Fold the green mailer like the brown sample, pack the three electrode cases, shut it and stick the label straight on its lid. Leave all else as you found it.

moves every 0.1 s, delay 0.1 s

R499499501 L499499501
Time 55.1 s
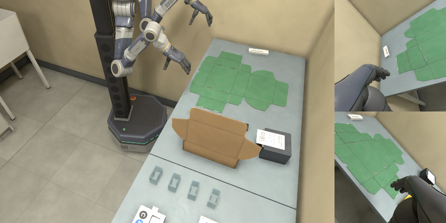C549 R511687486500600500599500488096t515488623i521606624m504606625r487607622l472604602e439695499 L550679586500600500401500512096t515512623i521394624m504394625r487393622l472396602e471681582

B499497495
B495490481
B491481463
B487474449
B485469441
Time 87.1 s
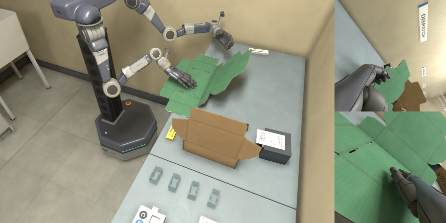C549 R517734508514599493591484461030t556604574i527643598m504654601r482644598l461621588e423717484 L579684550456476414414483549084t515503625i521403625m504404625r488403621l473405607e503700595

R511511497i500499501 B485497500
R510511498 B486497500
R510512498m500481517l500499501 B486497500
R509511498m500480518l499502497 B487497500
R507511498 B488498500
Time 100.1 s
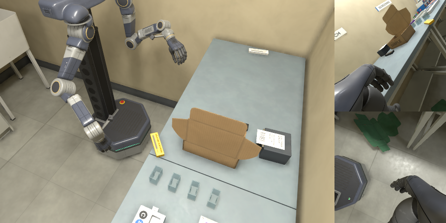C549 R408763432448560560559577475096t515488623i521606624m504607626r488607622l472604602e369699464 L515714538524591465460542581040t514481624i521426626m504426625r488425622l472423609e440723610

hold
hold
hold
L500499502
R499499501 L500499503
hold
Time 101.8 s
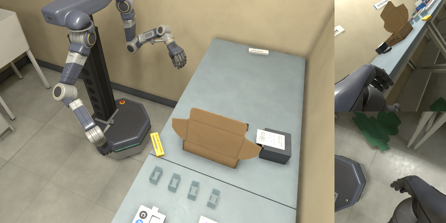C549 R408772432448560560559577475096t515488623i521606624m504607626r488607622l472604602e369707464 L515724539524591465460542581040t514481624i521426626m504426625r488425622l472423609e440731610

R500524501e502521500 L500524501e497520500
R499522501e501520500 L499522501e498520500
R499519501e500520500 L499520501e500520500
R499519501e500520500 L500520501e500520500
R500519501e501520500 L500520501e500520500
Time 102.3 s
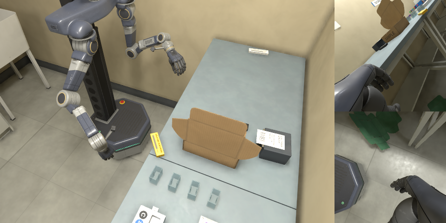C549 R408785432448560560559577475096t515488623i521606624m504607626r488607622l472604602e369719464 L515736539524591465460542581040t514481624i521426626m504426625r488425622l472423609e439743610

R500518501e500519499 L499518501e501520500
R500518501e500520499 L499518502e501520500
R500520500e501520500 L500520502e501520500
R500519501e501520500 L500520501e501520500
R499519501e500520500 L500520501e500520500
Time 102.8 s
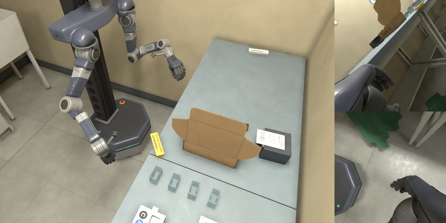C549 R408796432448560560559577475096t515488623i521606624m504607626r488607622l472604602e370730464 L515748539524591465460542581040t514481624i521426626m504426625r488425622l472423609e439754610

R499519501e500520500 L499519501e501520500
R500518501e500520500 L499518501e501520500
R500519501e501520500 L500520501e500520500
R500520501e501520500 L500520501e500520500
R500519501e500519499 L500519501e501520500
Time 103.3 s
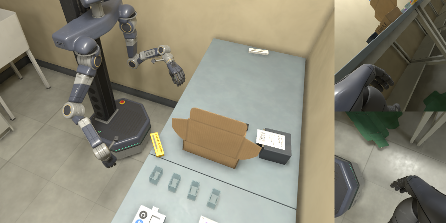C549 R408807432448560560559577475096t515488623i521606624m504607626r488607622l472604602e369742464 L515759539524591465460542581040t514481624i521426626m504426625r488425622l472423609e439765610

R500518500e500519499 L500518501e501520500
R499518500e500520500 L499519501e501520500
R499520501e500520500 L499521501e500520500
R500520501e500520500 L500520501e500520500
R500519501e500520500 L500519501e501520500
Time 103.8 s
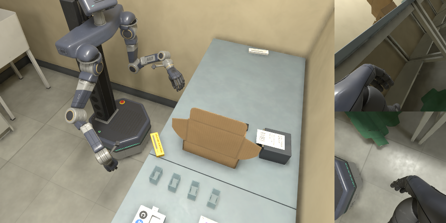C549 R408819432448560560559577475096t515488623i521606624m504607626r488607622l472604602e369753464 L515770539524591465460542581040t514481624i521426626m504426625r488425622l472423609e439776610

R500520501e501520500 L500520501e500520500
R500519501e500520500 L500519501e500520500
R500518500e500520500 L499518501e501520500
R499519500e500520500 L499519501e500520500
R499518501e500519500 L500519501e501520500
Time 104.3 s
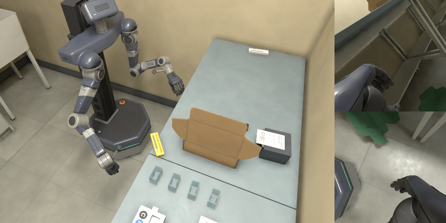C549 R408830432448560560559576475096t515488623i521606624m504607626r488607622l472604602e370764464 L515781539524591465460542581040t514481624i521426626m504426625r488425622l472423609e439787610

R500518501e500519500 L500520501e501520500
R500519500e500520500 L500520501e500520500
R500519500e500520500 L500519501e500520500
R500519501e500520500 L500519501e501520500
R500519501e500520500 L499519501e500520500
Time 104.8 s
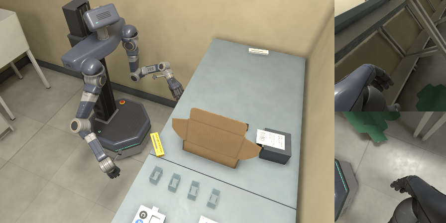C549 R408841432448560560559576475096t515488623i521606624m504607626r488607622l472604602e370775464 L515792539524591465460542581040t514481624i521426626m504426625r488425622l472423609e439799610

R500519501e500520500 L499520501e500520500
R500519501e500520500 L500519501e501520500
R499519500e500520500 L500519501e501520500
R499519500e500520500 L500520500e500520500
R500519501e500520500 L500519500e500520500
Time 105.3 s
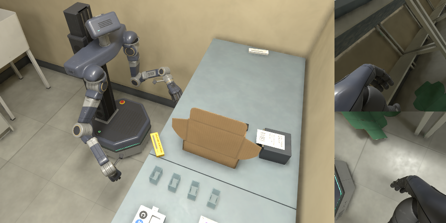C549 R408852432448560560559577475096t515488623i521606624m504607626r488607622l472604602e369786464 L515803539524591465460542581040t514481624i521426626m504426625r488425622l472423609e439810610

R500518501e500519500 L500518501e501520500
R500516500e499519499 L499516501e502520500
R500513500e499518499 L499513501e504519499
R500509501e499514500 L500510501e503514499
R500506501e500508500 L500507501e501508500
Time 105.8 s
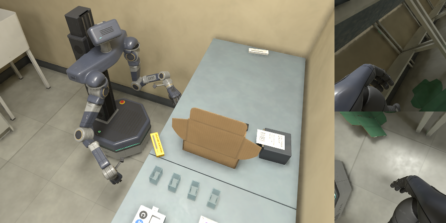C549 R408861432448560560559576475096t515488623i521606624m504607626r488607622l472604602e369797464 L515813539524591465460542581040t514481624i521426626m504426625r488425622l472423609e440821610

R500504500e500503500 Le500503500
hold
hold
hold
L500501500
R499499501 L501503501500499501500
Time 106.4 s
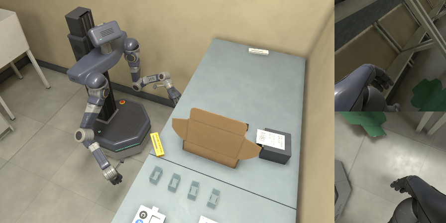C549 R408863432448560560559576475096t515488623i521606624m504607626r488607622l472604602e369799464 L515814539524591465460542581040t514481624i521426626m504426625r488425622l472423609e441823610

L503505502500497503500
L506508503500494504500
L509511503500491506500
L511515504499488507500
L513517505499486508500
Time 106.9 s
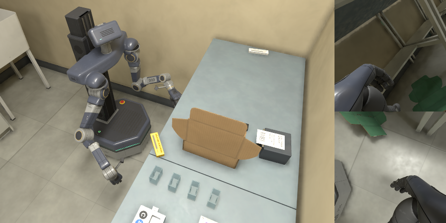C549 R408863432448560560559577475096t515488623i521606624m504607626r488607622l472604602e369799464 L518818540520592467448539576040t514481624i521426626m504426625r488425622l472423609e440823610

L514520507499484509500
L516521508499482509500e499500504
L517524508498480508500e499500505
L519525509497479508500
L518526509496478507500
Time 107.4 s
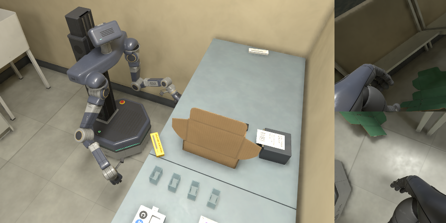C549 R408863432448560560559577475096t515488623i521606624m504607626r488607622l472604602e369799464 L527831544515594470420530552040t514481624i521426626m504426625r488425622l472423609e439823611

L518526510496478505500
L516526510495478504500
L515524509494479503500e498500504
L515523508493480501500e499500504
L515521508492482499500e498500502
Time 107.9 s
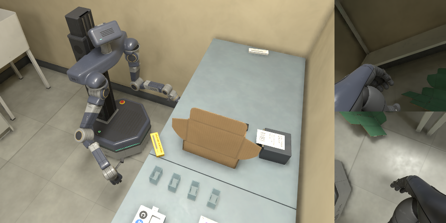C549 R408863432448560560559577475096t515488623i521606624m504607626r488607622l472604602e369799464 L537845549520592468404525512040t514481624i521426626m504426625r488425622l472423609e438823612

L512519503491485496500e497500502
L512515500492488493500
L512510494492494490500
L511503487494502486500
L508498481497510483500e508499505
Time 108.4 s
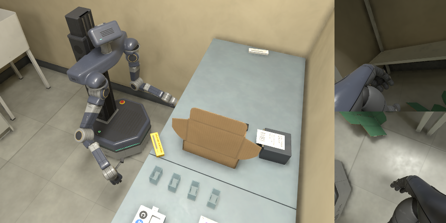C549 R408863432448560560559577475096t515488623i521606624m504607626r488607622l472604602e369799464 L545853548539583460408538489040t514481624i521426626m504426625r488425622l472423609e437823613

L504495476501517482500
L499495475506522483500
L492498472509525484500e513499506
L488503477511526485500
L484510482513525488500e512498507
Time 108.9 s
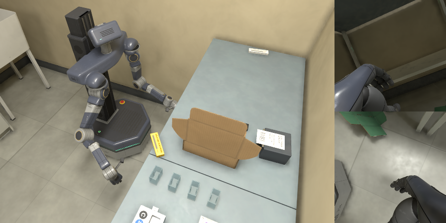C549 R408863432448560560559577475096t515488623i521606624m504607626r488607622l472604602e369799464 L545852534546574450427563527040t514481624i521426626m504426625r488425622l472423609e442823615

L482513487513523490500
L482516491512521492500
L483517496511519495500
L486516499510516497500e508498504
L488514502508512498500
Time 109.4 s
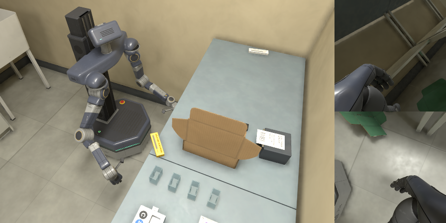C549 R408863432448560560559577475096t515488623i521606624m504607626r488607622l472604602e369799464 L535860528536580452456560566040t514481624i521426626m504426625r488425622l472423609e448822619

L490511502506509498500
L495507502504505499500
L498502501502502500500
hold
L500499500
